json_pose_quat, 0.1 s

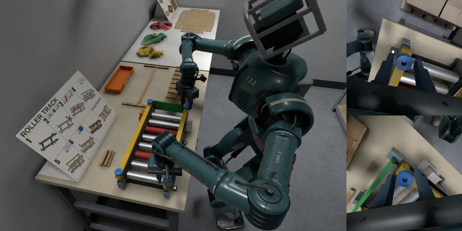R 335 -97 122, 0 -1 -100, -64 77 -1, 37. L 426 307 123, 0 1 -100, 100 -9 0, 37. Base. Camera 402 707 843, 0 -71 -70, -100 0 0
{"right": {"position": [0.335, -0.097, 0.122], "rotation": [0.001, 0.343, -0.939, 0.003], "gripper": 0.037}, "left": {"position": [0.426, 0.307, 0.123], "rotation": [0.003, -0.738, -0.675, -0.001], "gripper": 0.037}, "base": [0.000, 0.000, 0.000]}

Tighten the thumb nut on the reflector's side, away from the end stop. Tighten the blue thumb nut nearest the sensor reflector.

{"right": {"position": [0.336, -0.097, 0.122], "rotation": [0.000, 0.514, -0.858, 0.003], "gripper": 0.020}, "left": {"position": [0.425, 0.307, 0.123], "rotation": [0.003, -0.596, -0.803, 0.001], "gripper": 0.020}}
